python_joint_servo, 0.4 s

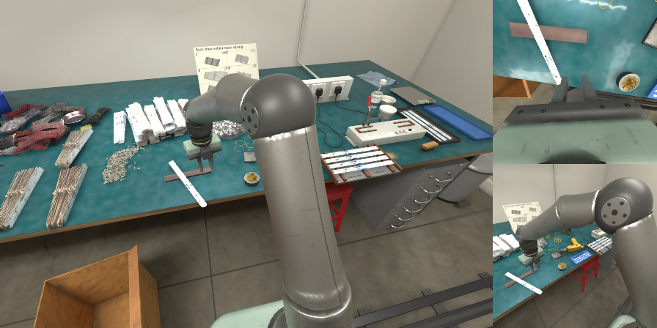R joints -8 30 13 93 -7 55 7, 567 166 106, 4 2 -100, 27 -96 -1, 27. Torso joints 375. Base. Camera 13 133 640, 70 -14 -70, -20 -98 0
arm.servo_j([-0.141, 0.516, 0.222, 1.626, -0.127, 0.968, 0.129])
arm.gripper.move(0.027)
torso.move(0.375)
base.move(0.000, 0.000, 0.000)

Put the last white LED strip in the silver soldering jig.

arm.servo_j([-0.239, 0.639, 0.256, 1.552, -0.187, 0.927, 0.087])
